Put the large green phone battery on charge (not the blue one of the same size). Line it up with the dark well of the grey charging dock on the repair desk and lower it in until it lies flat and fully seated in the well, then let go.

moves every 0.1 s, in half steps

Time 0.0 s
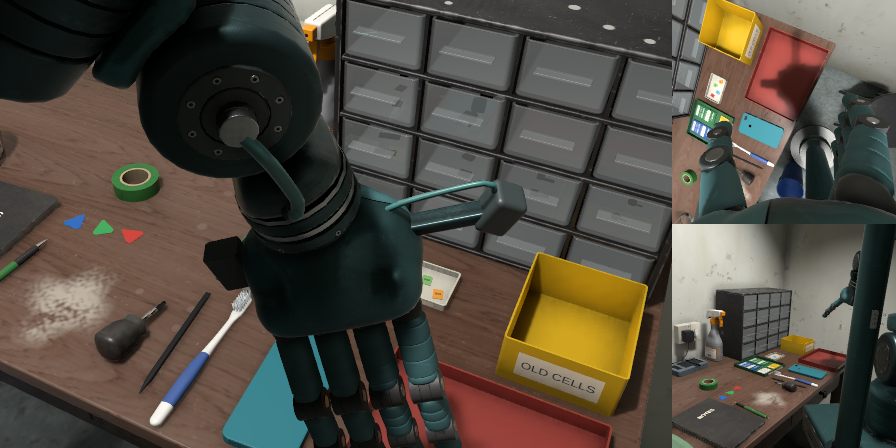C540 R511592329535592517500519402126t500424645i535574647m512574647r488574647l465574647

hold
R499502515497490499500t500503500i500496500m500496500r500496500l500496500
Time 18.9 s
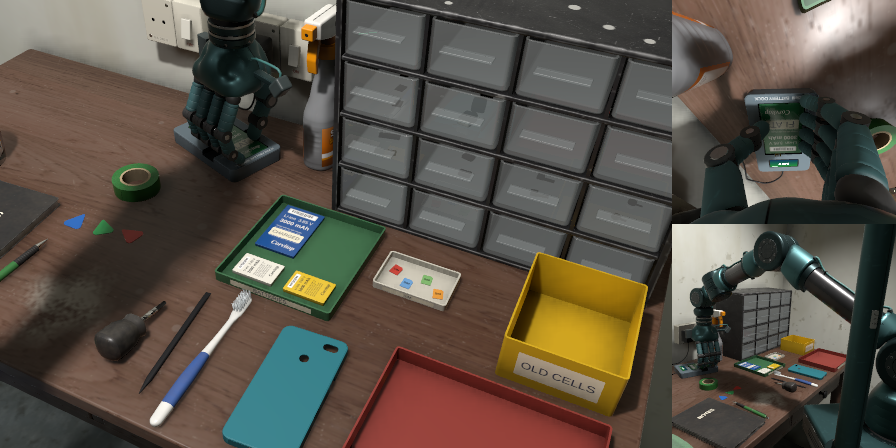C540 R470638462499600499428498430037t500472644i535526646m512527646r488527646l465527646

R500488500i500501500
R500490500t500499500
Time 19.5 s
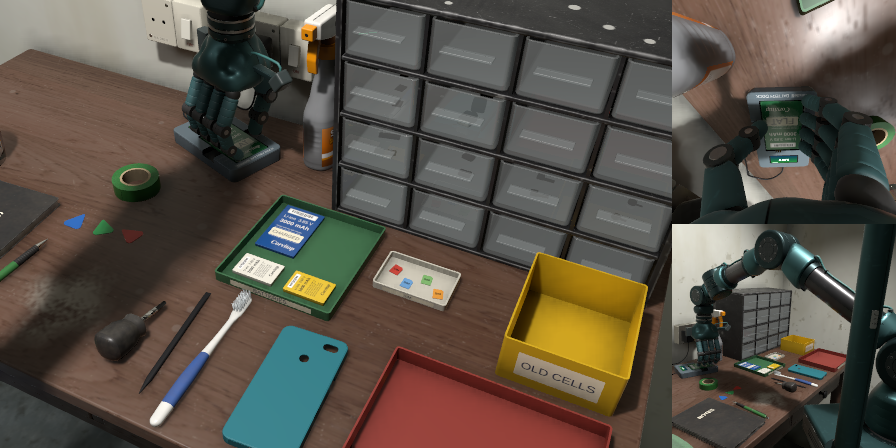C540 R470636461499600499428498430039t500470644i535528647m512527646r488528646l465527646

R476492484503500497500t500493500i500507500m500508500r500507500l500508500
R467492481513500488500t500492500i500507500m500508500r500508500l500508500
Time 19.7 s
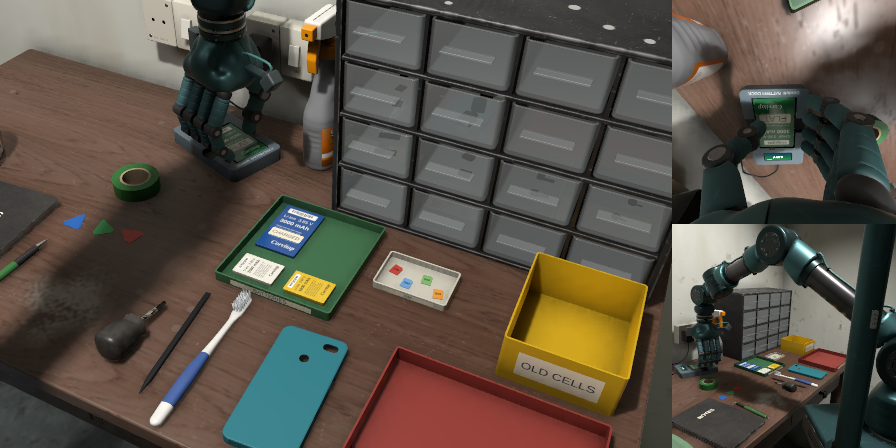C540 R467636460501600501428501430046t500467644i535532647m512532646r488532646l465532646

R465496484521500479500t500494500
R470504486525500473500
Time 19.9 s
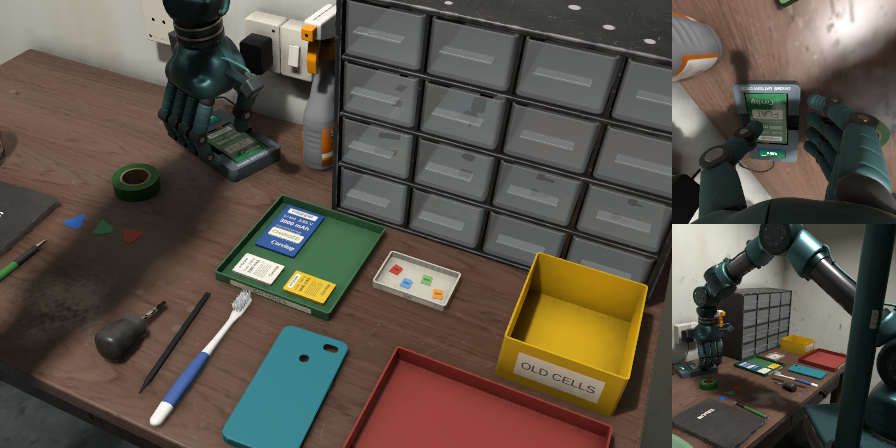C540 R463635458509599509429513431053t500464644i535535647m512535646r488535646l465535646

R481512491525500473500
R494520500519500479500
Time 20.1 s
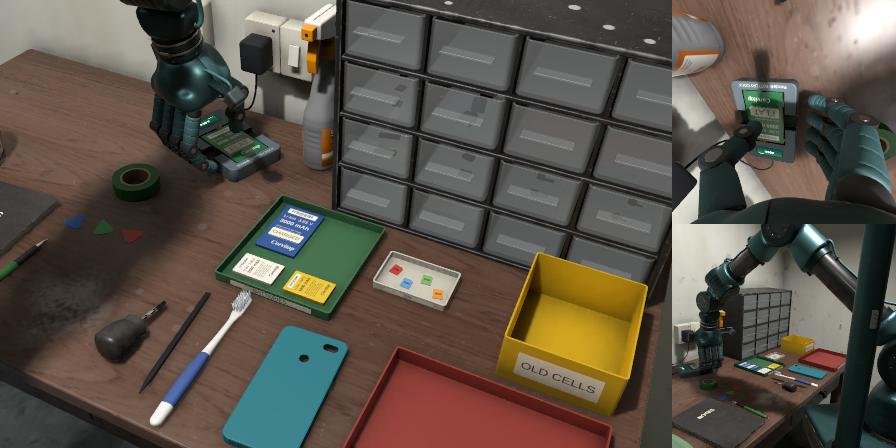C540 R462637458519597518431526432054t500463644i535535647m512535646r488536646l465535646

R504524507511500488500
R511518513505500494500
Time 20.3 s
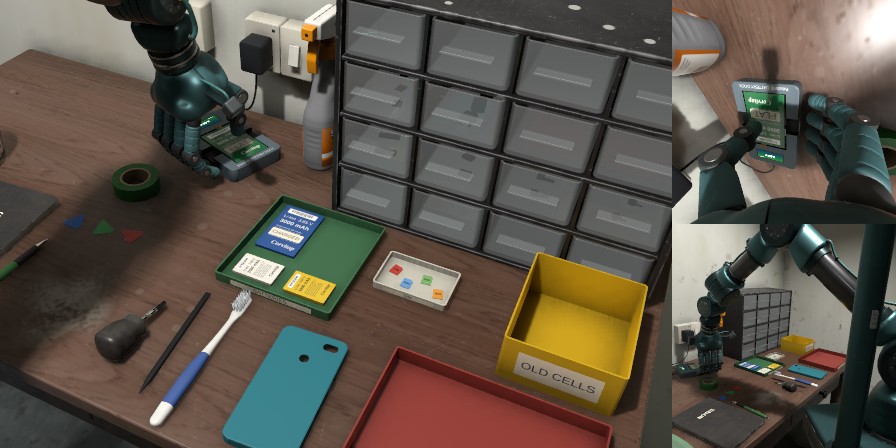C540 R462639458521596521432530433054t500463644i535535647m512535646r488536646l465535646

R511506515
R509500514
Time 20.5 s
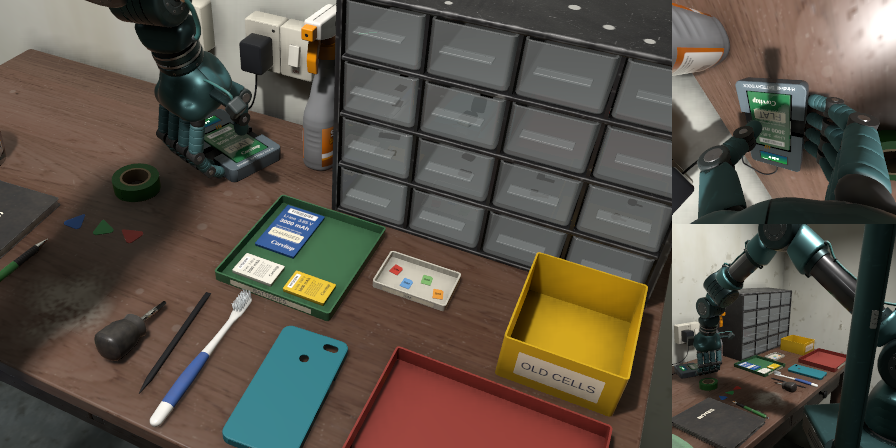C540 R464640460522595521432531433055t500463644i535535647m512535646r488536646l465536646

R508500512
R507500508
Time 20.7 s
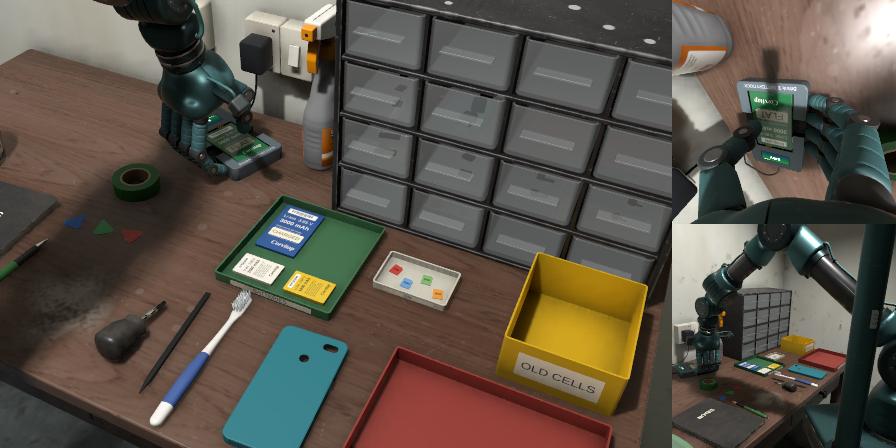C540 R465640461522595521432530433055t500463644i535535647m512536646r488536646l465536646

R504498507502500499500
R497492499504500501500
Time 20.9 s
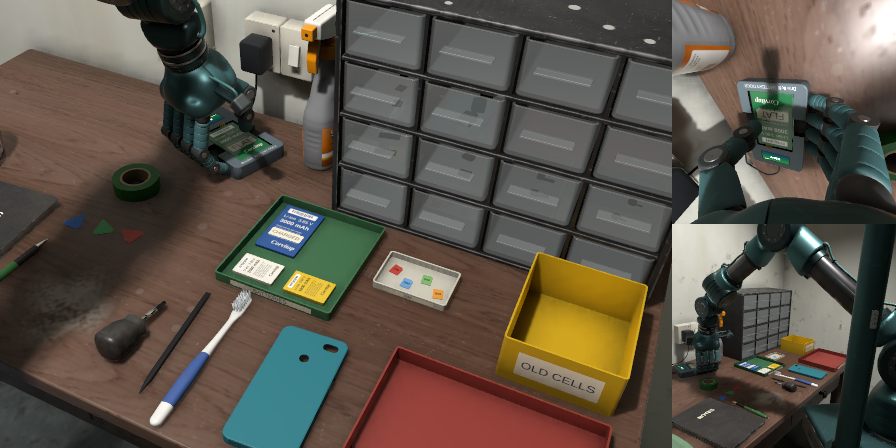C540 R465639462522595522432531434055t500463644i535535647m512536646r488536646l465536646

R490484488506498505500
R487472479506498506500
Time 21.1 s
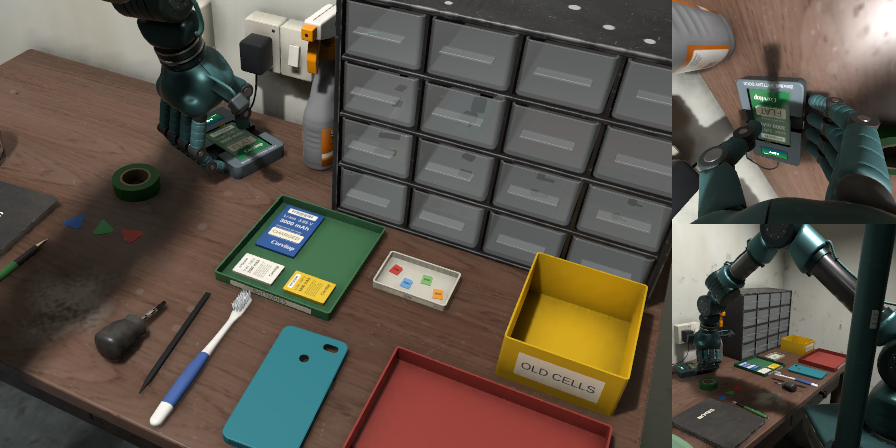C540 R464637460520595524432531434055t500463644i535535647m512536646r488536646l465536646

R487460471506498506500
R485444465508498506500
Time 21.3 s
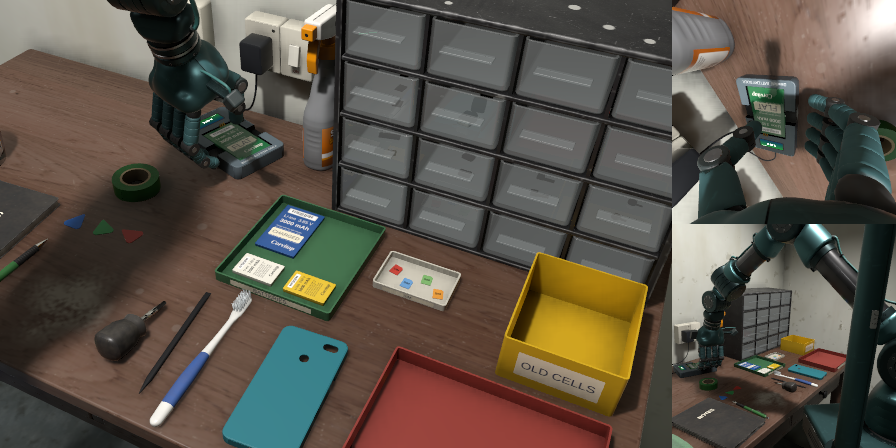C540 R462633457518595527432532434055t500463644i535535647m512536646r488536646l465536646

R483434461509498508500
R484436463506498506500
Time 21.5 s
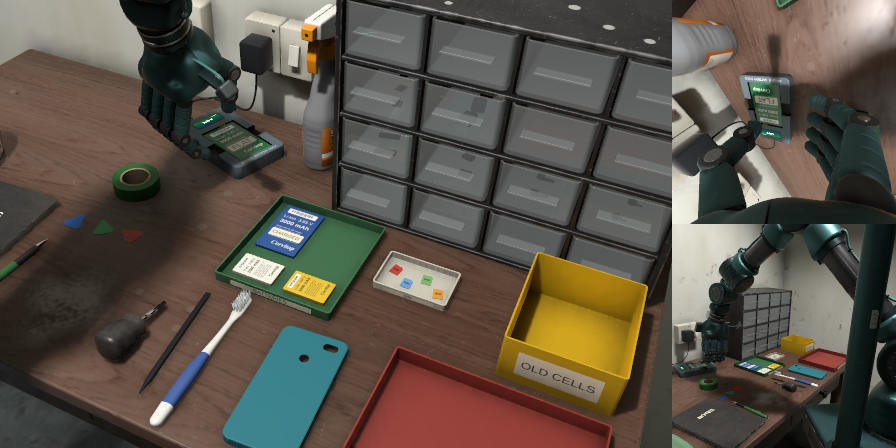C540 R460625453516594530431532435055t500463644i535535647m512536646r488536646l465536646

R488446468504500505500
R492460475503500503500
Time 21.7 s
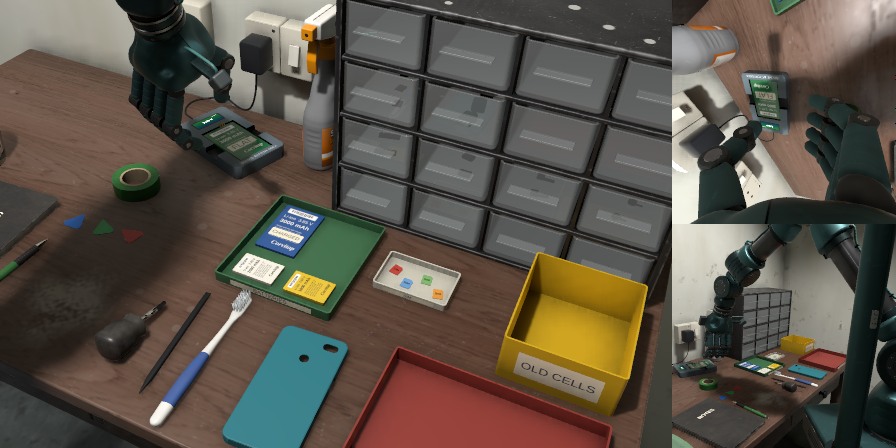C540 R459620450515594531431532435055t500463644i535535647m512536646r488536646l465536646

R495470483
R498486492501500502500
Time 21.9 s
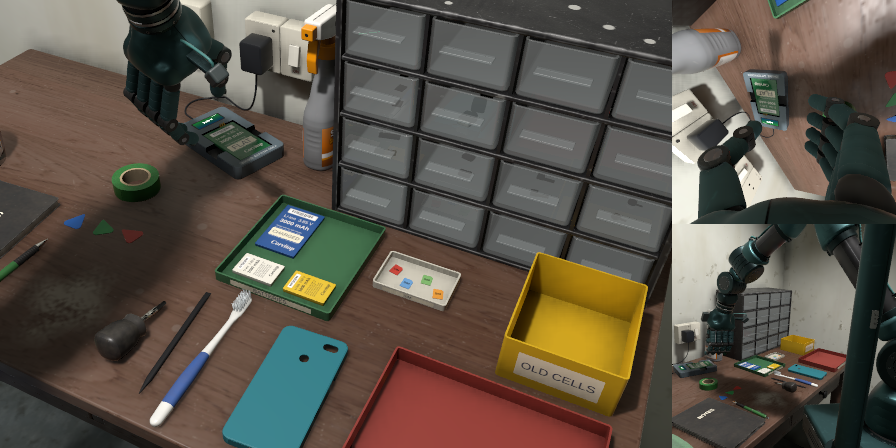C540 R458617449514594532431532435055t500463644i535535647m512536646r488536646l465536646

R499496498
hold
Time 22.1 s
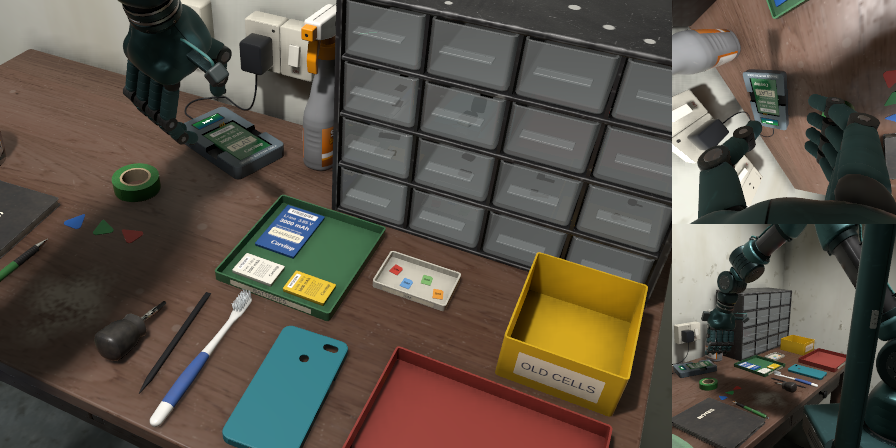C540 R459617448514594532430532436055t500463644i535535647m512536646r488536646l465536646

hold
hold
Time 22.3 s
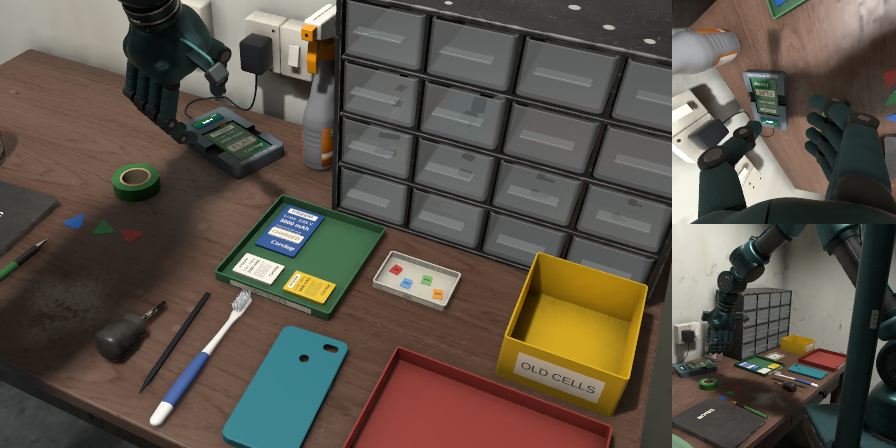C540 R458617448514594532431532436055t500463644i535535647m512536646r488536646l465536646

hold
hold
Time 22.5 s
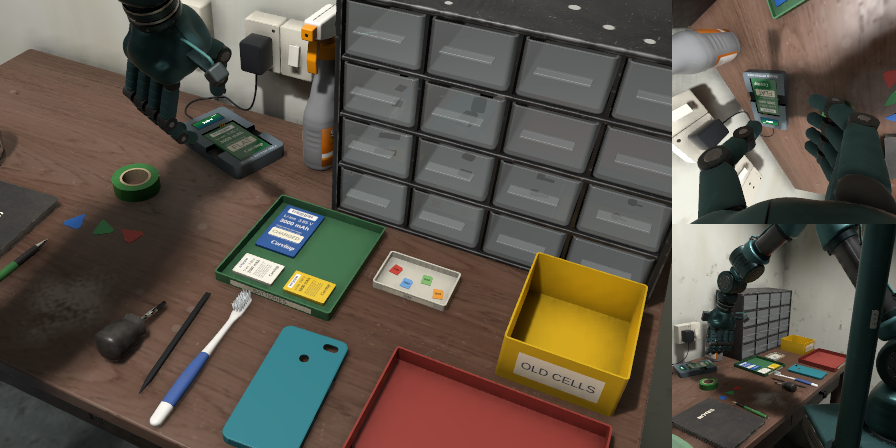C540 R458617448513594532431532436055t500463644i535535647m512536646r488536646l465536646

hold
hold
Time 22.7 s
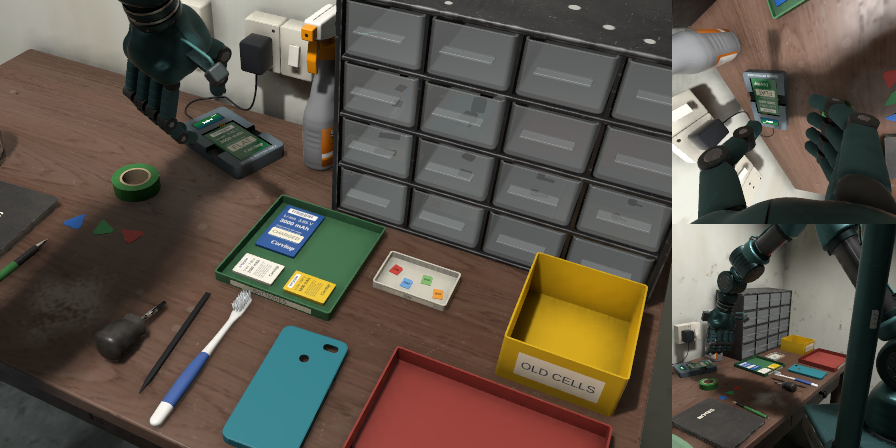C540 R458617448514594532431532436055t500463644i535535647m512536646r488536646l465536646

done
